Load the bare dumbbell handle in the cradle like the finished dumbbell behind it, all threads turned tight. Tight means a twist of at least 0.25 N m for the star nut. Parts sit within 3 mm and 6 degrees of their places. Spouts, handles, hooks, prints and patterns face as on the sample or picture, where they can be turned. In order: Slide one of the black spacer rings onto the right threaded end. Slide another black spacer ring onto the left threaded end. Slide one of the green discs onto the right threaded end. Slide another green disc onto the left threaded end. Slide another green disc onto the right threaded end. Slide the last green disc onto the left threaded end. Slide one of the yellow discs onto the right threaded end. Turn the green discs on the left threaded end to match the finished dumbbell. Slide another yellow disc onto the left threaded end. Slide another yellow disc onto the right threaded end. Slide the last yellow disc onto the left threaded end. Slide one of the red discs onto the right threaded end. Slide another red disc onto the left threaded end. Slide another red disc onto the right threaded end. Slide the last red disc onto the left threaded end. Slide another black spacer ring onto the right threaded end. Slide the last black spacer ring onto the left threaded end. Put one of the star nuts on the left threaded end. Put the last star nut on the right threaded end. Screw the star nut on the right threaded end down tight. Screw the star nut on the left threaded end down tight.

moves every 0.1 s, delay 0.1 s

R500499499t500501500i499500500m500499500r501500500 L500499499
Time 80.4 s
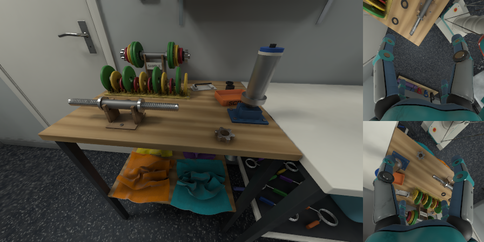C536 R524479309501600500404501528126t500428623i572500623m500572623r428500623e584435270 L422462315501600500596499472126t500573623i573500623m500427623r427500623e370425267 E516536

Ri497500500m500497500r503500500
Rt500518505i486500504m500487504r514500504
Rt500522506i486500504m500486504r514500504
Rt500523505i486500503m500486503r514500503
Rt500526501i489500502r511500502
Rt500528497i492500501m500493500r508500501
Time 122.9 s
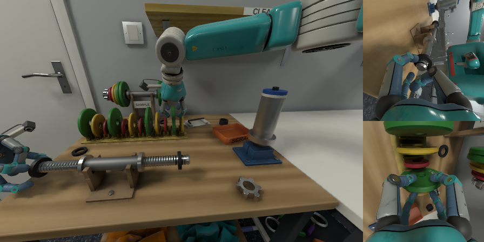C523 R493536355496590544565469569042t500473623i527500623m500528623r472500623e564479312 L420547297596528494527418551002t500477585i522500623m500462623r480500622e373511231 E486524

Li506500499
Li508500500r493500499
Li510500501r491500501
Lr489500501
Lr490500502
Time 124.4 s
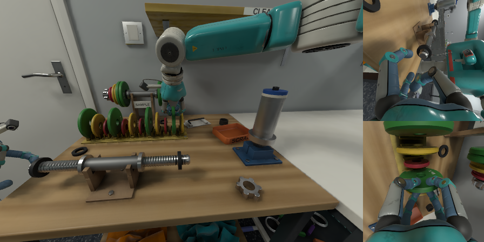C523 R493536355497590544565469569016t500485622i514500622m500515622r485500621e564479312 L409543297596528494527418551002t500477585i536500623m500462623r464500623e371508232 E486524

Ri479500487m500480488r519500489 L494487498
L497492498
hold
hold
hold
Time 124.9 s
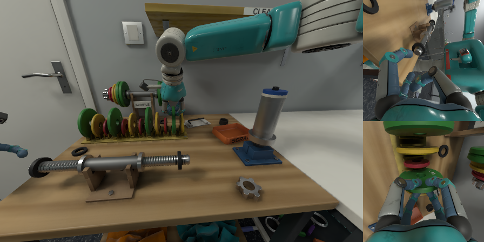C523 R493536355497590544565469569015t500486621i514500622m500514622r486500621e564479312 L407540296596528494527418551002t500477585i536500623m500462623r464500623e370506231 E486524

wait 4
R500496499
hold
hold
Rt500514492i476500485m500477486r522500487
Rt500516490i473500482m500475483r524500484
R501494498t500518489i471500479m500472481r527500482 L501497501502502502500t500520525i491500500m500511500r509500500
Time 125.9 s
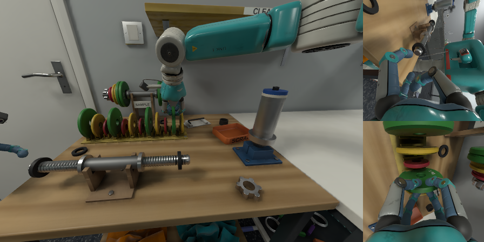C523 R493536355497590544565469569015t500486621i514500622m500514622r486500621e564479312 L407540296596528494527418551002t500477585i536500623m500462623r464500623e370506231 E486524

R501489498m500472480 L502495505505504505500t500544536
R500482497 L503493511509506511500t500542532
R500475494 L505490518514510516500t500530516
R502474483 L506487523517513520500t500516505
R503478466 L507486524518514522500t500509502
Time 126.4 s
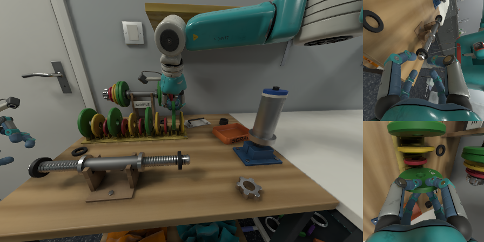C523 R493529353497590543565469569015t500486621i514500622m500514622r486500621e565476312 L408538303588547488548418532034t500520621i527500623m500472623r472500623e371502237 E486524

R505481453502498500500 L507487524519514522500t500505501
R506483450504496499500 L507487524519514522500t500503501
R511488452503494499500 L507487524519514522500
R519495455499494499500 L507487524519514521500
R527500457495496500500 L507487524519513521500
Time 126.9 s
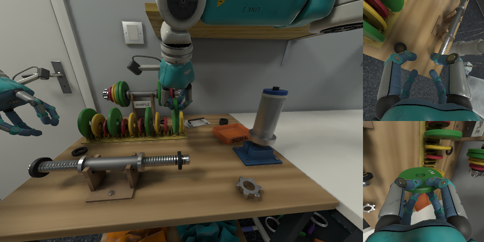C523 R498522327494589545559467574015t500486621i514500622m500514622r486500621e573471312 L411532319553584493583447484041t500527623i527500623m500473623r473500623e376487251 E486524

R531502458492497501500 L507487524519513522500
R528507461492501501500 L507487523519514522500
R520513466494508499500 L507488523519514521500
R511518470496510498500 L506489524518514521500
R502518475 L506490524518514521500
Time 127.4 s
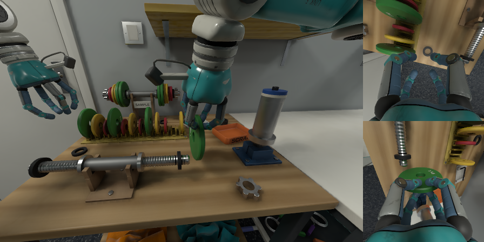C523 R510530307496594534564476573015t500486621i514500622m500514622r486500621e581476312 L414526333515597516586495450041t500527623i527500623m500473623r473500623e381478257 E486524

R499513481500502499500 L506494523516512519500
R499508487 L504501522512508514500
R499503492 L501507520508505508500
L500509516
R500497498 L500507509
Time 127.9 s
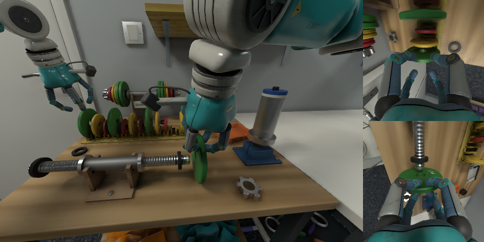C523 R510535301498594534565475572015t500486621i514500622m500514622r486500621e577480312 L415528346497594534576524440041t500527623i527500623m500473623r473500623e386478262 E486524

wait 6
Rm501472479r527501481
Rm501472479r527501481
Rm501472479r527501481
Rm501472479r527501481
Rm501472479r527501481
Rm501472479r527501481
R500497499m501472479r527501481
Ri471501478m501472479r527501481
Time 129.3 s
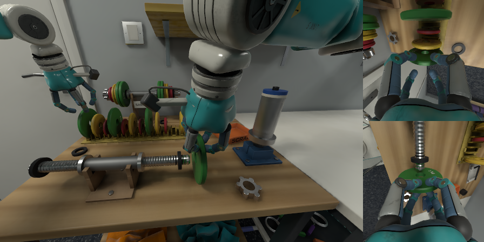C523 R510535302498594534565475572015t500486621i514500622m500514622r486500621e577480312 L415529347497594534576524440041t500527623i527500623m500473623r473500623e387478262 E486524

Ri471501478m502472479r527501481
Ri471501478m502472479r527501481
Rt500517489i471501478m502472479r527501481
Ri471501478m502472479r527501481 L500499499
R499497498i471501478m502472479r527501481 L499500500
R497498498i471501478m502472479r527501481 L497501500
R497498498i471501478m502472479r527501481 L496502500
R497497498i471501478m502472479r527501481 L496503500500500501500
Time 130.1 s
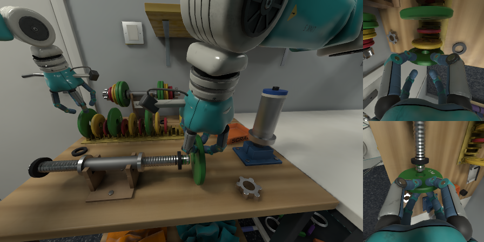C523 R509536301498594534565475572015t500486621i514500622m500514622r486500621e576481312 L414530347497594534576524440041t500527623i527500623m500473623r473500623e387479262 E486524

R497497499501500499500i471501478m502472479r527501481 L497503500
R498497499i471501478m502472479r527501481 L498502501
R498497498i471501478m502472479r527501481 L498503501
R498497498i471501478m502472479r527501481 L499503501
R498497499i471501478m502472479r527501481 L500503501
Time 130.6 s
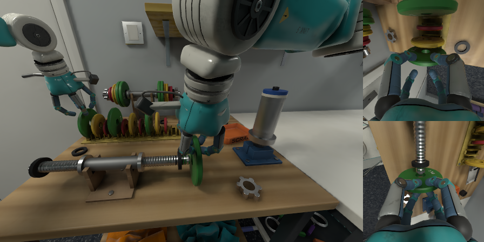C523 R508536301499594535565475572015t500486621i514500622m500514622r486500621e574481312 L412532348497594534576524440041t500527623i527500623m500473623r473500623e388480263 E486524

R497497499i471501478m502472479r527501481 L500503500
R497497498i471501478m502472479r527501481 L500504500
R497496498i471501478m502472479r527501481 L500504501
R497496498i471501478m502472479r527501481 L500503501
R496496498i471501478m502472479r527501481 L501501500
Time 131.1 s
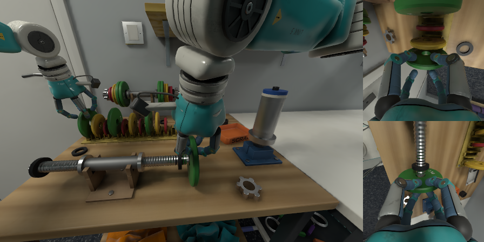C523 R506537301499594535565475572015t500486621i514500622m500514622r486500621e572481312 L412535349497594534576524440041t500527623i527500623m500473623r473500623e389481263 E486524

R495496498i471501478m502472479r527501481
R495496498i471501478m502472479r527501481
R495496498i471501478m502472479r527501481
R495496498i471501478m502472479r527501481
R496496498i471501478m502472479r527501481
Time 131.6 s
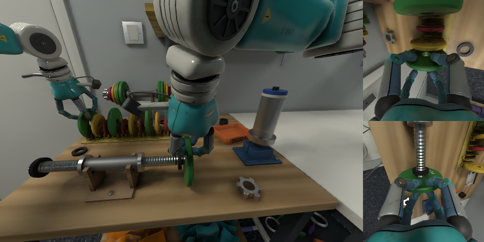C523 R503537301499594535565474572015t500486621i514500622m500514622r486500621e569481312 L412535349497594534576524440041t500527623i527500623m500473623r473500623e389482263 E486524

R497497499i471501478m502472479r527501481
R499497499i471501478m502472479r527501481
Rt501517490i471501479m502472479r527501482
Ri471501479m502472479r527502482
Rt501517490i471502479m502472479r527502482
Ri471502478m502472479r527502481
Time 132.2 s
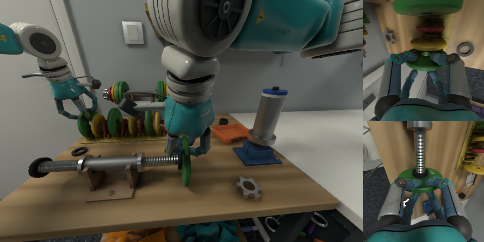C523 R502537301499594535565474572015t500486621i514500622m500514622r486500622e569481312 L412535349497594534576524440041t500527623i527500623m500473623r473500623e389482263 E486524

R498496498t501517489i471502478m503472479r527502481 Lt500493500i493500500m500507500r507500500
R491496497t501517489i471502478m503472479r527502481 Lt500488500i489500500m500511500r511500500
R485496497t501517489i471502478m503472479r527502481 Lt500488500i489500500m500511500r511500500
R482496497i471502479m503472479r527502481 Lt500493500i493500500m500507500r507500500
R480496497t501517490i471502479m503472479r527502481 Lt500494497i491500496m500509496r509500496
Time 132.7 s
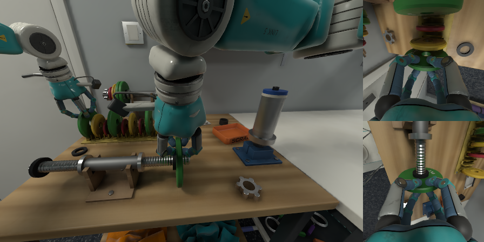C523 R497537300499594535565474572015t500486621i514500622m500514622r486500622e563482312 L412535349497594534576524440020t500516624i517500623m500483623r483500623e389482263 E486524

R479496497t501517490i471502479m503472479r527502481 Lt500489493i483500490m500517490r517500490
R480496497t501517490i471502478m503472479r527502481 Lt500485491i479500487m500521487r521500487
R480496496i471502478m503472479r526502481 Li481500489m500519489r519500489
R481496496t501517489i471502478m503472479r526502481 Lt500488493
R483496497t501517489i471502478m503472479r526502481 Lm500518490
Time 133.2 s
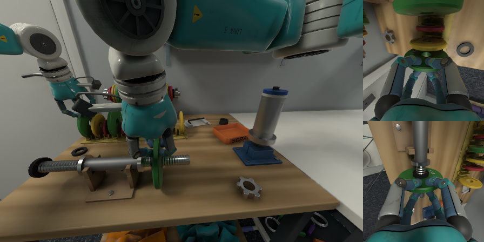C523 R485537299499594535565474572015t500486621i514500622m500514622r486500622e552482310 L412536349497594534576524440015t500514622i514500621m500486621r486500621e389482263 E486524

R488496497t501517489i471502478m503471479r526502481
R495496498i471502478m503471478r526502481
Ri471502478m503471478r526502481
R500496498i471502478m503471478r526502481
Ri471502478m503471478r526502481
Ri471502478m503471478r526502481
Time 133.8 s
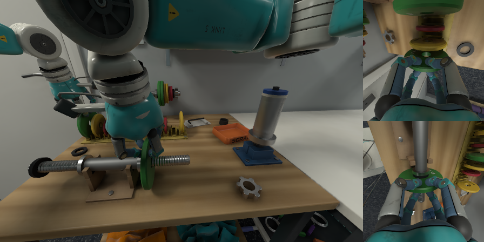C523 R482537299499594535565474572015t500486621i514500622m500514622r486500621e549482309 L412536349497594534576524440015t500514622i514500621m500486621r486500621e389482263 E486524

Ri471502478m503471478r526502481
R500496498500500500500i471502478m503471478r526502481
Ri471502478m503471478r526502481
Ri471502478m503471478r526502481 L500496498
Ri471502478m503471478r526502481 L500495498
Ri471502478m503471478r526502481
Ri471502478m503471478r526502481 Lt500487492i480501488m500519488r519501488
Ri471502478m503471478r526502481 Lt500485491i478501486m500522486r522501486
R501498499t501513492i476502484m502476484r522502486 Lt500482488i474501482m500526482r526501482
R500498499t500505497i490501495m501490495r509501495 L501492498i474501481r526501482
Rt500499500i501500500m500501500r499500500 L501487498i474501481r526501482
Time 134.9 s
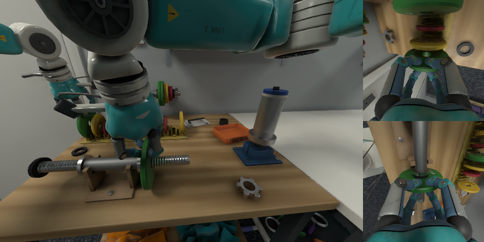C523 R482537299499594535565474572015t500486621i514500622m500514622r486500622e549482309 L412535349497594533576524440014t500513621i514500621m500486621r486500621e389481263 E486524

R499498498t500498500i502500500m500502500r498500500 L501479497i474501481r526501482
Rt500497500i503500500m500503500r497500500 L501472493
Rt500496500i504500500m500503500r497500500 L502473480501501500500
R501498498t500490500i511500500m500510500r490500500 L503479465
R502492496t500491501m500512500r489500501 L502488456
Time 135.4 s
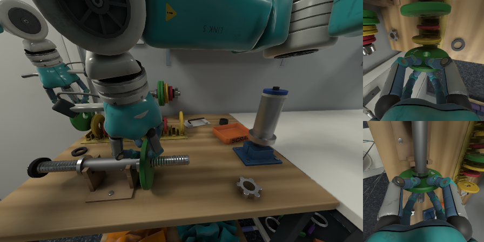C523 R482536299499594535565474572026t500480622i519500623m500519622r481500622e549482309 L413525341497594534576525439014t500513621i514500621m500486621r486500621e382476258 E486524

R503484494m500508500r492500501 L501491455
R503475494t500497501i504500501m500504501e500482502 L500496452
R502470498e500472502 L499501448
R496477520502500500500 L498504448
R488488545503500501500 L498505451
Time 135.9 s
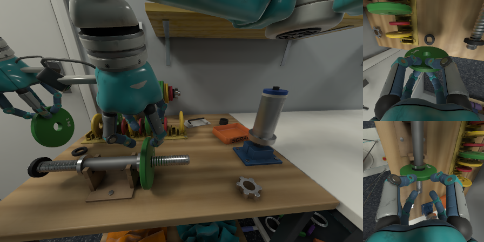C523 R481525302498593536565474572041t500473623i527500623m500528623r473500623e549472310 L413526315497594534576525439014t500513621i514500621m500486621r486500621e368475242 E486524

R485495558504500501500 L499507457
R484496561504500501500 L500509463
R483496559504500501500 L501510469
R484498558504499502500 L504511474
R487503552504499502500 L504509482
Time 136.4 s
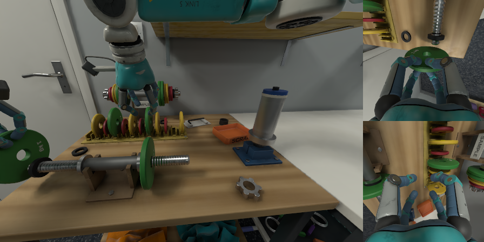C523 R472524335497591542565470570041t500473623i527500623m500528623r473500623e546470309 L413532296497594534576525439014t500513621i514500621m500486621r486500621e362476229 E486524

R491508543 L503505489
R494510529 L502500495
R497510517
R500506508
hold
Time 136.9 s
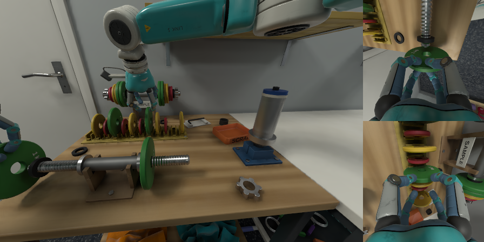C523 R469529350496590543565469569041t500473623i527500623m500528623r473500623e541474308 L414535294497594534576525439014t500513621i514500621m500486621r486500621e361477228 E486524

R501498498501500500500
R500498498
Lt500483489i474501481m500526481r526501482
Li474501481r526501482
Li474501481r526501482
Li473501481r526501482
Li473501481r526501482
Li473501481r526501482
Li473501480r526501482
Li473501480r526501482
L500497498i473501481r526501482
L500498498i473501481r526501482
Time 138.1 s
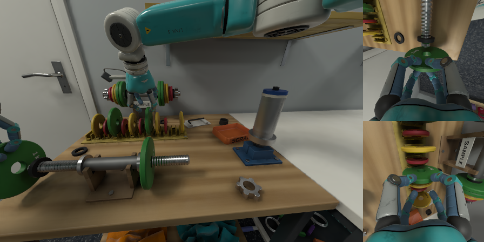C523 R469529350496590544565469569041t500473623i527500623m500528623r473500623e541474308 L414535294497594534576525439014t500513621i514500621m500486621r486500621e361477228 E486524

Li473501481r526501482
Li473501481r526501482
L501496499t500483490i473501481r526501482
Li473501481r526502482
R501499499 L502496499i473501481r526502482
R501501500 L503497500i473502480r526502482
R501503501 L504497500i473502480r526502482
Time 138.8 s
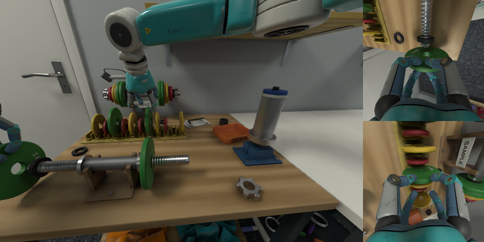C523 R469529350496590544565469569041t500473623i527500623m500528623r473500623e541474308 L414535294497594534576525439014t500514621i514500621m500486621r486500621e362477229 E486524

R500504501 L503497500i473502480r526502482
R500503501 L503497500501499501500i473502480r526502482
R500503501 L503497500i473502480r526502482
R501503502 L504497500i473502480r526502482
R501503502 L503497500500500500500i473502480r526502482
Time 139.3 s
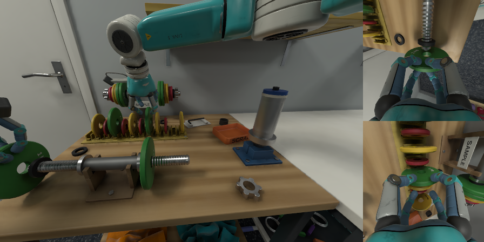C523 R469532351496590544565469569041t500473623i527500623m500528623r473500623e541476307 L415536295496594534576525440014t500514621i514500621m500486621r486500621e362478231 E486524

R500503501 L503497500i473502480r526502482
R500503501 L503497499i473502480r526502482
R500503501500500500500 L503496499i473502480r526502482
R500503501 L504496500500500501500i473502480r526502482
R500502501 L505497500i473502480r526502482
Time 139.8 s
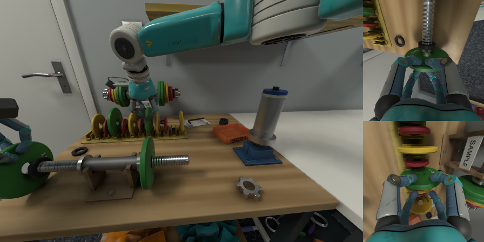C523 R469535353496590544565469569041t500473623i527500623m500528623r473500623e540477307 L417536295496594534576525440014t500514621i514500621m500486621r486500621e363479233 E486524

L506497499i473502480r526502482
R501499499 L506496499i473502480r526502482
L506496499i473502480r526502482
L506496499i473502480r526502482
L506496499i473502480r526502482
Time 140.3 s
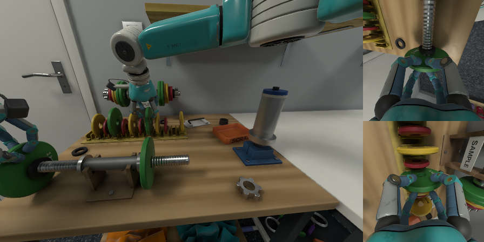C523 R469535353496590544565469569041t500473623i527500623m500528623r473500623e539477307 L420537296495594534576525440014t500514621i514500621m500486621r486500621e365480235 E486524

L506496499i473502480m501527481r526502482
L505496499i473502480m501527481r526502482
L504496499i473502480m501527481r526502482
Li473502480m501527481r526502482
Li473502480m501527481r526502482
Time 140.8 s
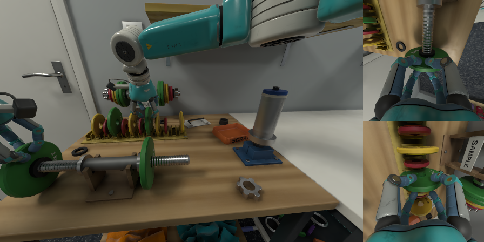C523 R469535353496590544565469569041t500473623i527500623m500528623r473500623e539477307 L422537296495594534576525440014t500514621i514500621m500486621r486500621e366481237 E486524

Li473502480m501527481r526502482
Li473502480m501527481r526502482
Rt500507500i492500500m500492500r507500500 L504496499i473502480m501527481r526502482
Rt500511500i487500500m500488500r511500500 L510496499i473502480m501527481r526502482
Rt500512500i487500500m500487500r512500500 L515496500i473502480m501527481r526502483e507502512
Rt500506500i496500499m500493499r507500500 L519496500i473502480m501527481r526502483e510501516
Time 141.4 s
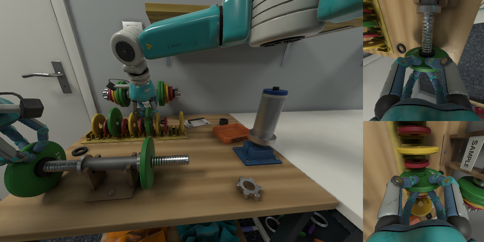C523 R469535353496590544565469569023t500482623i518500624m500519624r481500623e539477307 L426536296495594534576525440014t500514621i514500621m500486621r486500621e367481240 E486524

Rt500506497i490500495m500490495r509500496 L521496500i473502480m501527481r526502483e511502517
Rt500512493i481500489m500482489r518500490 L521496501501500500500i473502480m501527481r526502482
Rt500518488i472500482m500474483r526500482 L521496501i473502480m501527481r526502482
Ri474500483r524500484 L521496500i473502480m501527481r526502482
Rt500513493i480500488m500481489r518500489 L520496500i473502480m501527481r526502482
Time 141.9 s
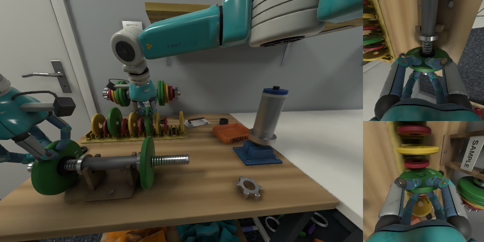C523 R469535353496590544565469569015t500486621i514500622m500514621r486500621e540477307 L437536297495594534576526440014t500514621i514500621m500486621r486500621e374483249 E486524

L518496500i473502480m501527481r526502482
L513496500i473502480m501527481r526502482
Li473502480m501527481r526502482
L502496499i473502480m501527481r526502482
Li473502480m501527481r525503482
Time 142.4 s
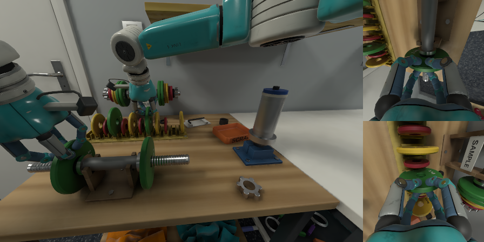C523 R469535353496590544565469569015t500486622i514500622m500514622r486500622e540477307 L443536297495594534576526440014t500514621i514500621m500486621r486500621e378485253 E486524

Li473502480m501527481r526503482
Li473502480m501527481r526503482
Li473502480m501527481r526503483
Li473503480m501527481r526503483
Li473503480m501527481r526503482
R501496498 Li473503480m501527481r526503482
Li473503480m501527481r526503482
Li473503480m501527481r526503483
Li473503479m501527480r526503482
Li473503479m501527480r526503482
R501495499t500516490i476499484m501477486r523499485 L500498499t500486492i477502484m501522485r521502486
R501489499t500518488i473499481m501475483r525499482 Lt500495497i491501495m500509495r509501496
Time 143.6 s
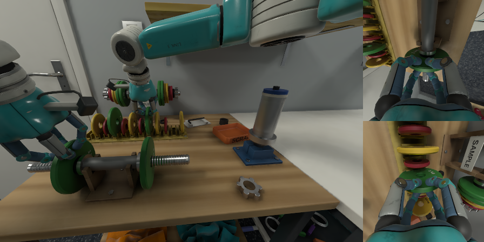C523 R469535353496590544565469569015t500486622i514500622m500514622r486500622e540477307 L443536297495594534576526440014t500514621i514500621m500486621r486500621e378485253 E486524

R500481497t500519487i472499480m501473481r527499481 Lt500501500i501500500m500499500r499500500
R501470488i472499480m501473481r527499481 Lt500502500i502500500m500498500r498500500
R502461475t500518488i472499480m501473481r527499481 Lt500503500i503500500m500497500r497500500
R504458462500500499500 L501499498t500504500i504500500m500496500r496500500
R507461453498500496500 L502499498t500510501i510500501m500490501r490500501
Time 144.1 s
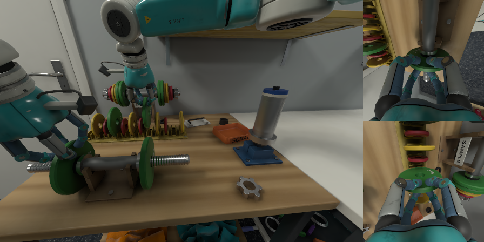C523 R470521344497590543565469570014t500487621i514500622m500514622r486500621e544468308 L443536298495594534576526440022t500518622i518500622m500482622r482500622e378485253 E486524

R513472456495499491500 L502499498i510500501r489500501
R520485464493498487500e500492500 Li507500501r492500501
R535497468495498489500
R549505467498498495500 L500498498t500501500r499500500
R557509466501497498500 L500492496i501500500m500499500
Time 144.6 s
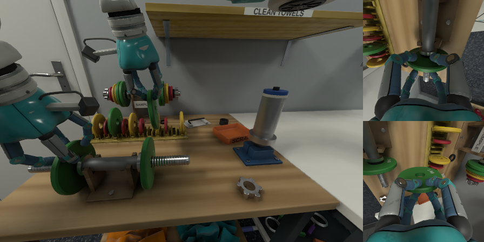C523 R486516323509593536557465574014t500487621i514500622m500514622r486500621e553465311 L443536297495594534576526440040t500526623i526500623m500473623r473500623e378485253 E486524

R556510467502497500500 L500485494t500501500
R551516469500500504500 L498476494
R545522472498504508500 L497469498
R531526475498505510500 L496475521
R514527476498505509500 L495487546
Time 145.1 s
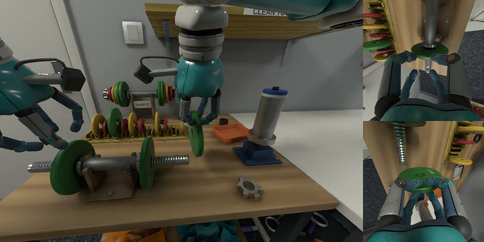C523 R510528308500593536562472573014t500487621i514500622m500514622r486500621e578472312 L441525300495594535576526440041t500527623i527500623m500473623r473500623e377478254 E486524

R503521480498503505500 L494494559500500499500
R499512485 L494495563
R499504491i472499480m501473481r527499481 L495495562
Ri472499480m501473481r527499481 L496496560501500499500
Ri472499480m501473481r527499481 L496502553
